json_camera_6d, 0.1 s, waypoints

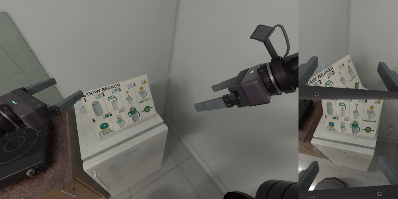R 168 -9 337, -54 25 81, 67 -45 59, 110. L -253 -33 358, 46 -55 70, 89 35 -30, 110. Base. Camera 699, 0 -73 -68
{"right": {"position": [0.168, -0.009, 0.337], "rotation": [-0.513, -0.855, -0.073, 0.671, -0.452, 0.588], "gripper": 0.110}, "left": {"position": [-0.253, -0.033, 0.358], "rotation": [0.081, -0.754, -0.652, 0.887, 0.353, -0.299], "gripper": 0.110}, "base": [0.000, 0.000, 0.000]}

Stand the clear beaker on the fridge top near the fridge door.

{"right": {"position": [0.168, -0.007, 0.336], "rotation": [-0.513, -0.855, -0.074, 0.671, -0.453, 0.588], "gripper": 0.110}, "left": {"position": [-0.253, -0.032, 0.357], "rotation": [0.081, -0.753, -0.653, 0.887, 0.354, -0.298], "gripper": 0.110}, "base": [0.005, -0.007, 0.040]}
